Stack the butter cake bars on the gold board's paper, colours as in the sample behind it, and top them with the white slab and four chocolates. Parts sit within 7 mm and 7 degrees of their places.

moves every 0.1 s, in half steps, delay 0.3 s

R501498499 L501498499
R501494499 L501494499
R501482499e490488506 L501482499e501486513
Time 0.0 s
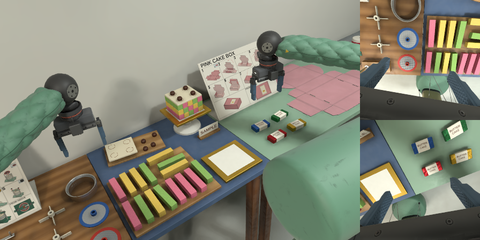C535 R568660504500600500593500537110e680621446 L408643422500600500593500537110e365607304

R500466497e490472506 L502466496e501470513
R500452497e490458506 L502452496e502456511
R502444496e488458508 L502444496e502456514
R501444499e488458508 L501444499e503454516
R501450499e488458508 L501450499e502456514
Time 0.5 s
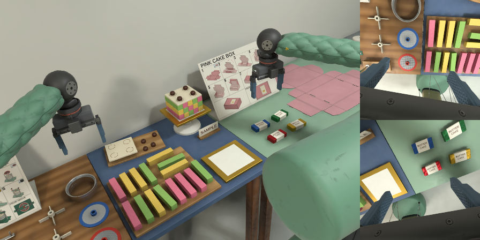C535 R568655504500600500593500537110e680615445 L408638422500600500593500537110e365602303

R501456499e488460508 L501456499e502458514
R501456499e490460506 L501456499e502458514
R501454499e488460508 L501454499e502458514
R500456497e488462508 L501456499e502460514
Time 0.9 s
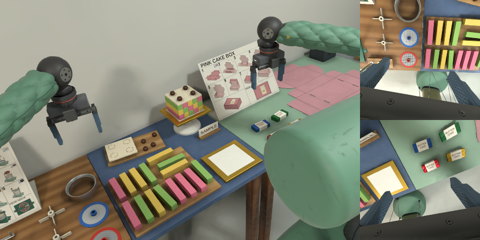C535 R568644504500600500593500537110e679607445 L408627421500600500593500537110e365593304

R500456497e488464508 L501456499e502460514
R500458497e488464508 L501456499e502460514
R503460497e490464506 L502460496e501462513
R503462497e490464506 L502464496e501462513
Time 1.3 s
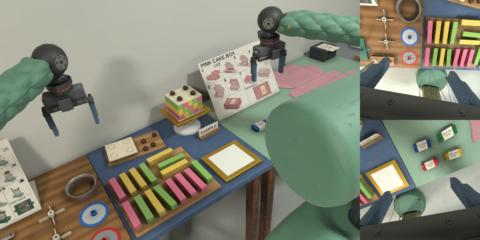C535 R568637504500600500593500537110e679598446 L408619422500600500593500537110e365584304

R501470499e490468506 L501472499e501466513
L501486499
hold
hold
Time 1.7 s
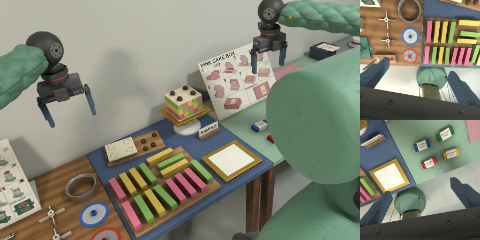C535 R568629504500600500593500537110e680590445 L408612421500600500593500537110e365577303

hold
hold
R507496499 L503520500500498500460
R511496504 L504548504500498500460
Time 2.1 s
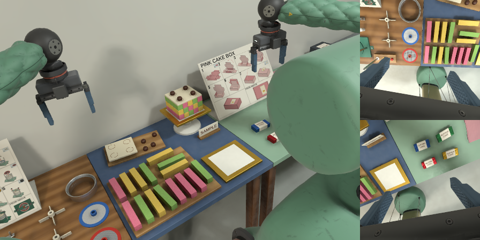C535 R568629504500600500593500537110e680590445 L407611422500600500593500537110e365576304

R518498508 L506580510500496500460
R522498513 L506598516501494501460e497528527
R527498516 L507608517500492500460e498528531
R531496518 L509606516500492500472e499528533
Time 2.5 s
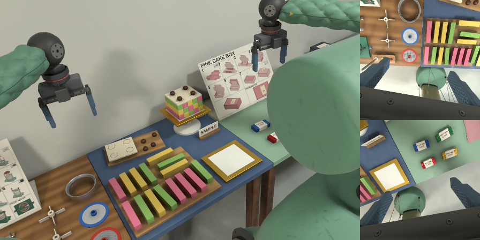C535 R569628505500600500593500537110e681590445 L408618423500600500592500538091e365580305

R538496519 L510608515500492500500e501534537
R540496521 L509610516501492501500e501536537
R541496522 L509610516503492500500e502536538
R538498522 L507610517501492499500e502538538
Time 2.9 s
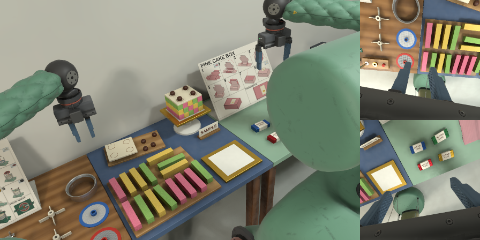C535 R575629508500600500593500537110e683590443 L409640426500600499590500543034e364585308

R538496522 L506610516500492500500e504538544
R537496521 L507610517500492500500e507538550
R534496518 L509608516501494501500e507540547
R530496516 L506608516503492500500e510540550
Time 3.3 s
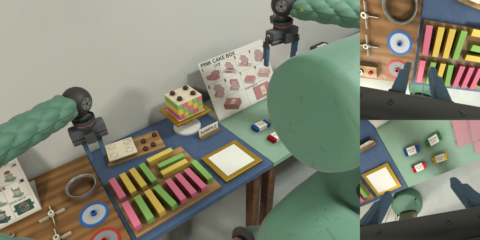C535 R583628513500600500593500537110e687591441 L411664430500600500588500548034e364592314

R525498513 L508608515501492499500
R519496510 L508602515500492500500
R515496505 L505582512
R511496504 L504556507
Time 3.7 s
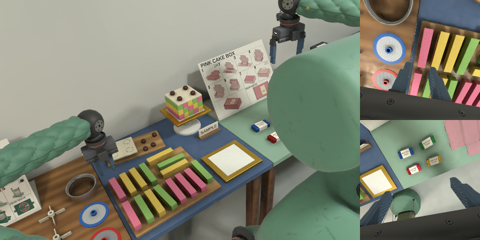C535 R590628518500600500593500537110e689592440 L412687434500600500585500553034e365600321

L500528503
hold
R500496497
hold
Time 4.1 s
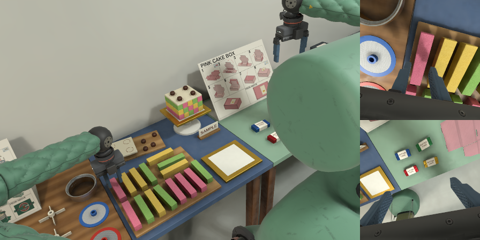C535 R593629519500600500593500537110e690592439 L413703437500600500583501555034e366606326

hold
hold
R499494496 L500496497
R499492496501500501500 L499494496
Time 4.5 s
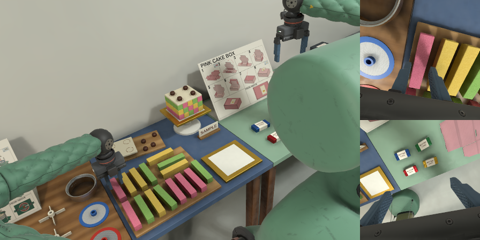C535 R593629519500600500593500537110e690592439 L413703437500600500583500555034e366606326

hold
R499496496
hold
hold
L500506500501498499500e506504519
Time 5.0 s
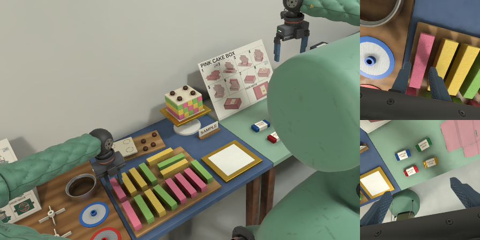C535 R593628519499600500593500537110e690592439 L413702437500600500583500555034e366606326

R500496497 L499516501e506510519
L499532501501498499500e507516523
L499542499
L500532500
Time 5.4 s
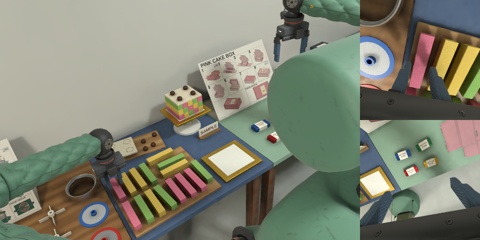C535 R593628519499600500593500537110e690592439 L413703437500600500583500556034e366606326

L499518499
L499506499
hold
hold
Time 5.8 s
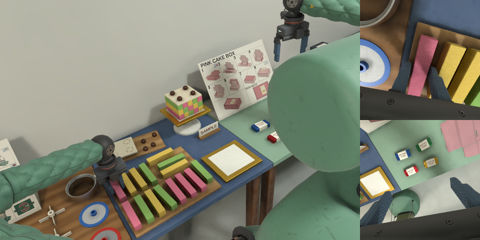C535 R593628519499600500593500537110e690592439 L413711437500600500583499556034e367609328

L501496499500500500489
hold
hold
hold
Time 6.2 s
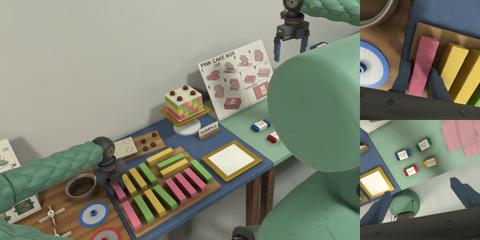C535 R593628519499600500593500537110e690592439 L413711437500600500583499556032e367609328

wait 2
L500484497
L501466499
L510442502
Re485500510 L524428506e505474517
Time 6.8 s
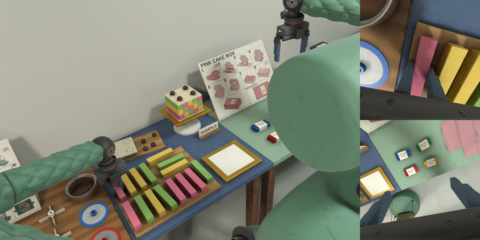C535 R593628519499600500593500537110e690592439 L413711437500600500583499556023e367609328

L553434512e514474541
L581450522e522480561
L602472530e529492578
L610490531e536502589
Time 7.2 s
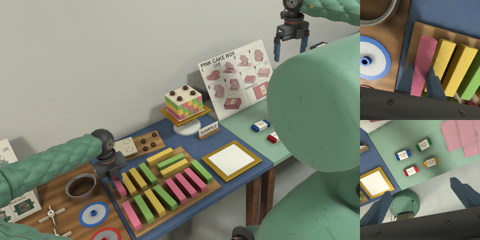C535 R593628519499600500593500537110e690592439 L416700438500600501583499556023e367604329

L613500531500502500500e542508596
Re487502512 L611500532e548508594
L607498531e547508589
L607502528e551514588
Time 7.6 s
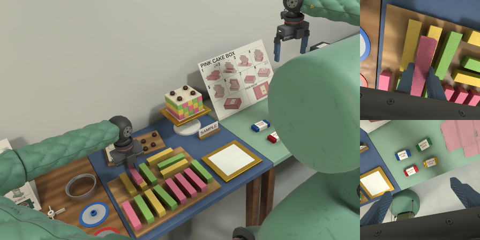C535 R593628519499600500593500537110e690591439 L437696444500600500583500556023e373602344

Re484500512 L610496531e555508593
L610500531e564510593
Re487496512 L609498532500502500500
L609504529e571518589
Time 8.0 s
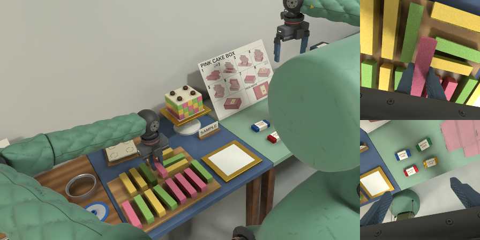C535 R593628519499600500593500537110e690593439 L460696451500600500583500556023e383603361

Re487494512 L611496532e574518584
L607506528e573530580
L610498531e577520579
L609504529e582522575
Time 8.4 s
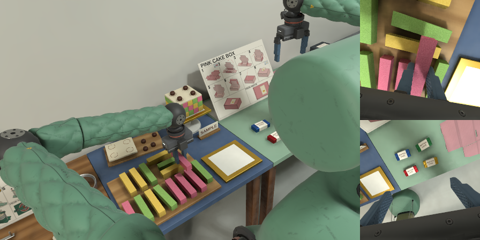C535 R593629519499600500593500537110e690593439 L485697459500600500584501555023e396604378

L611502532e587520575
L607506531500502500500e592522574
L600516529e587524562
L591532524
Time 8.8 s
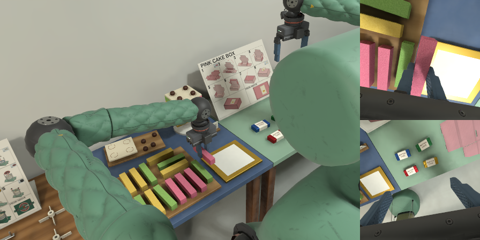C535 R593628519499600500593500537110e690592439 L505698465500600500584500555023e412606393

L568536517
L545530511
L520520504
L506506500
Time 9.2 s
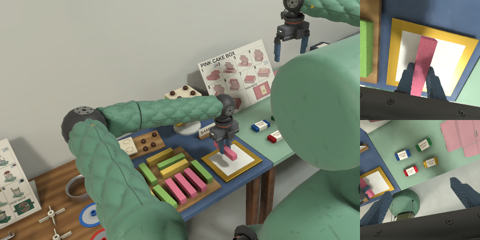C535 R593628519499600500593501537110e690592439 L525703471499600499584501554023e427610403

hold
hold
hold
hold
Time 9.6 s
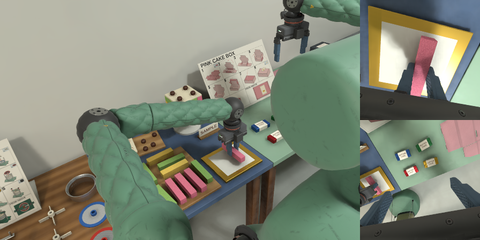C535 R593628519499600500593500537110e690592439 L529707473500600500584500554023e430613405

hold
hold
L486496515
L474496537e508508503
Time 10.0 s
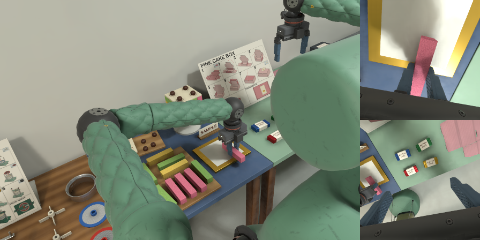C535 R593628519499600500593501537110e690592439 L530707473500600500584500554023e430613405

L457496560501500499500e510510505
Re487498509 L452496572e515514505
L456498562e519520510
L470494545
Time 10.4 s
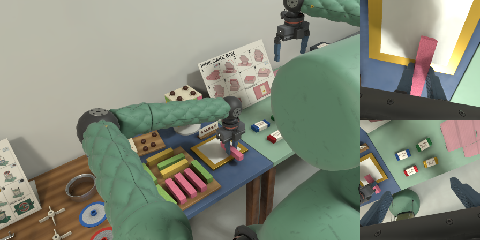C535 R593628519499600500593500537110e690592439 L526706478500600500584500554023e430612405

L483498520
hold
hold
hold
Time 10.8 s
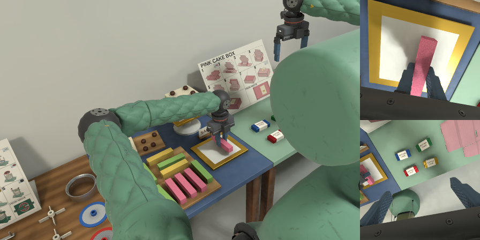C535 R593628519499600500593500537110e690591439 L518706490500600500584500554023e431614405

hold
L500512497
L500528497501498501500
L500526497
L499510499500500500507
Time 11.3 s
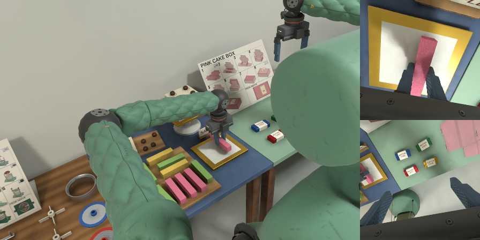C535 R593628519499600500593500537110e690591439 L518707490500600500584500554023e431614405

hold
L499498496
hold
hold
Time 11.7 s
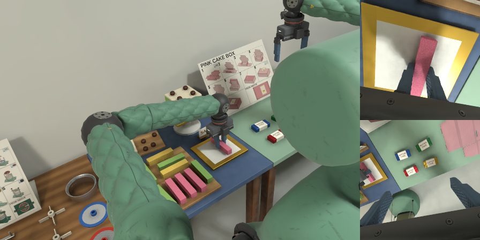C535 R593628519499600500593500537110e690591439 L518711490500600500584500554023e431617405

hold
L499472499
L497446497e503480503
L485432489500508500500e493466498
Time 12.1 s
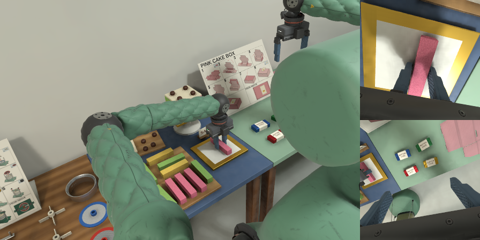C535 R593628519499600500593500537110e690591439 L518711490500600500584500554030e431617405

L473438481500518500500e481472490
L462452475500528500500
L457474469500536500504
L454484472500540500500
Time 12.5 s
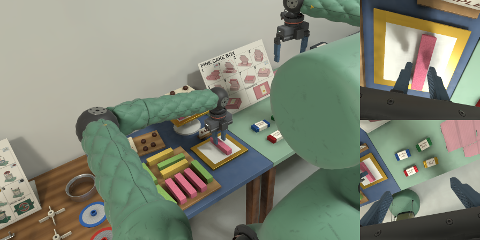C535 R593628519499600500593501537110e690591439 L515699488500600501588500547030e427609403

L454494472500542500500
L455498470500542500500
L455498470500542500500e472502480
L452498470500542500500
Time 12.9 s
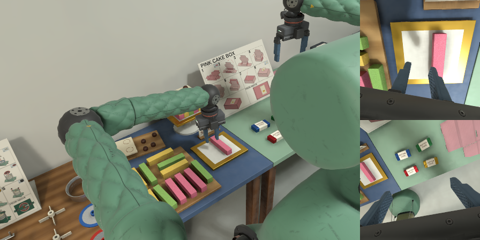C535 R593628519499600500593500537110e690592439 L507697483500600501597500524034e418608398

L454498469500542500500
L454500469500540500500
L454500469500540500500
L454502472499542501500e474506480
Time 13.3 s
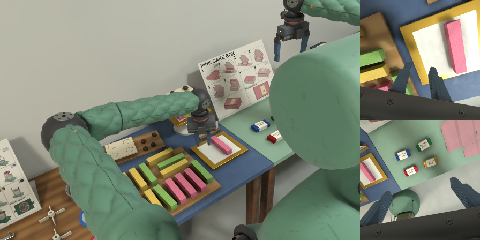C535 R593628519499600500593501537110e690592439 L498697477500600501600500495034e410607391

L455500470499542501500e476504479
L454500472500542500500e477502477
L455502470500540500500
L454502469500540500500
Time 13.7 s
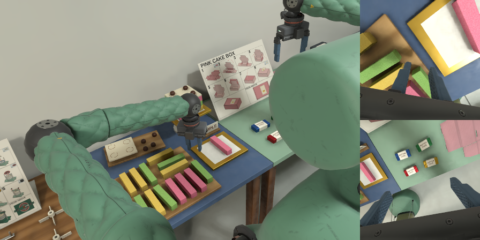C535 R593628519499600500593500537110e690591439 L488698472500600500594500466034e402606385

L454502469500542500500
L454502469500542500500
L455504470500540500500
L456508472500540500500e479508476
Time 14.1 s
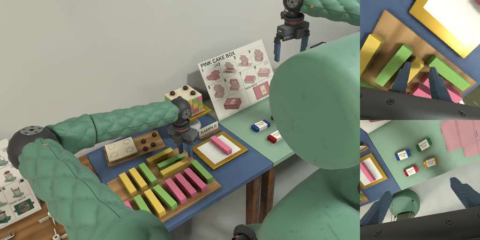C535 R593628519499600500593500537110e690591439 L479699466500600500580500440034e395606377

L456512472500538500500e481508479
L462516475500528500500e485510484
L469518480500518500500
L482510486
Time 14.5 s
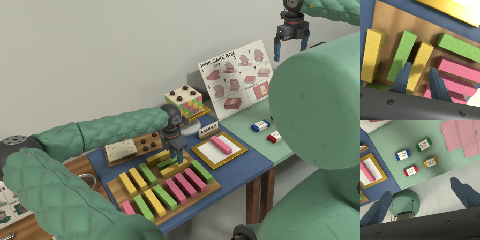C535 R593628519499600500593500537110e690591439 L469701460500600500557500418034e389606370

hold
hold
hold
L501504499499500501500
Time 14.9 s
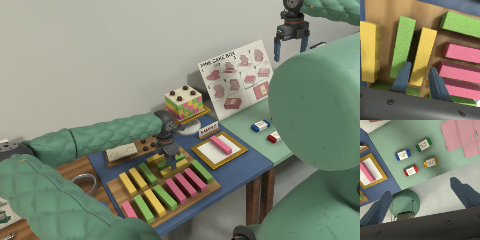C535 R593628519499600500593500537110e690592439 L466704458501600500553500415034e387607367

L504514499
L504528499
L500534497
L499530496
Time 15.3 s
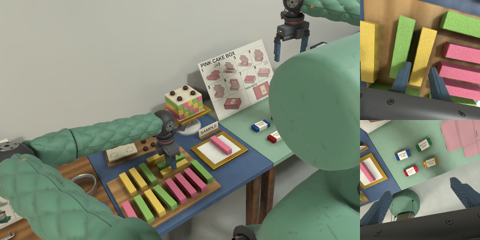C535 R593628519499600500593500537110e690592439 L467706458500600499553500415034e388608368

L500516497
L499506499
hold
hold
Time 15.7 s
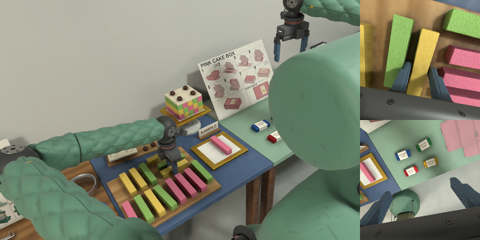C535 R593628519499600500593500537110e690592439 L467711458500600499553500415034e388611369

L500496497500500500489
hold
hold
hold
hold
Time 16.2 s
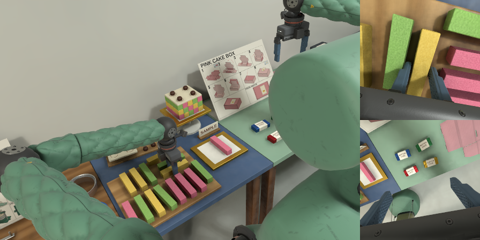C535 R593628519499600500593500537110e690592439 L467711458500600499553500415026e388612369

hold
Re485500510 L499466499e507484507
L501434499
L514422507501494501500
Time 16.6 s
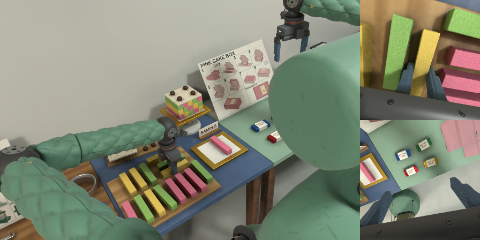C535 R593628519499600500593500537110e690592439 L467711458500600499553499415023e388612369

L528436510500486500500
L540456521500476500500
L545470527500466500500e538494546
L548486527500462500500e540502548
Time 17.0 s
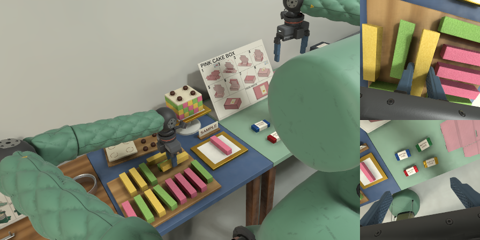C535 R593628519499600500593500537110e690591438 L470697460500600500558500419023e389605369

Re487506512 L549492526501460499500e542506548
L548498524501460499500
L548502524500462500500
L548496527500462500500
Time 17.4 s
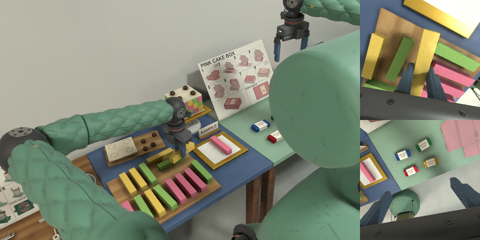C535 R593628520499600500593501537110e690590439 L479695465500600500575500434023e395603377

L548498524500462500500
L549500526501462499500e547514544
L548500527503462500500e550508544
L547500526501462501500
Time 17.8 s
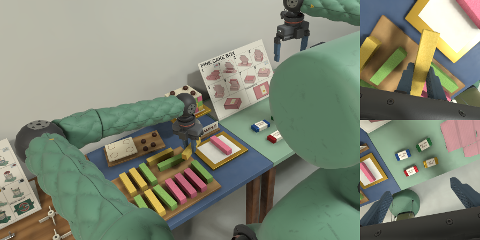C535 R593628519499600500593500537110e690592439 L489696471500600499591500457023e403605385

L548498524500462500500
L548498524500462500500
L548500524501462499500
L549500526501462499500e554514540
